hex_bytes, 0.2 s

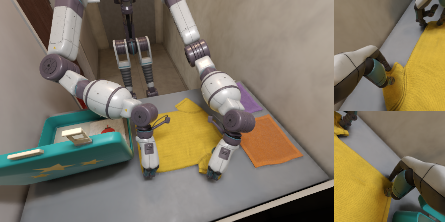R -73 669 242, -20 98 -6, 23 -1 -97, 16, tips 21 33 153, 23 84 155, 9 55 93. L 204 669 236, 0 100 1, 41 -1 91, 13, tips 21 -35 153, 23 -81 155, 9 -54 93. Base. Camera 690, 1 76 65, 100 -2 0

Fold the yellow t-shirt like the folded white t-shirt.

7FF7DD7FE800800800E7D7FF8187FF8007F18018008008008008267FF800800800F157FF7E37FF807824801800800800800800800
